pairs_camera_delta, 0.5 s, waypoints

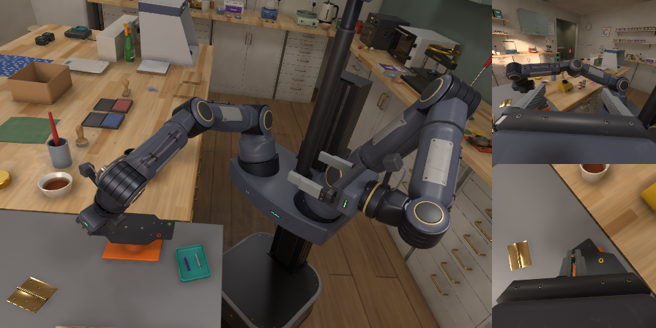R -366 150 758, -56 50 66, 47 -46 75, 5. L 133 6 640, -74 -42 52, 66 -34 67, 110. Camera 702, 14 -80 -59

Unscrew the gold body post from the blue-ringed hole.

R: position x=+0 y=+0 z=-1 rotation rx=+2.6 ry=-15.5 rz=-11.5 grip=-5 | L: position x=+0 y=+0 z=+0
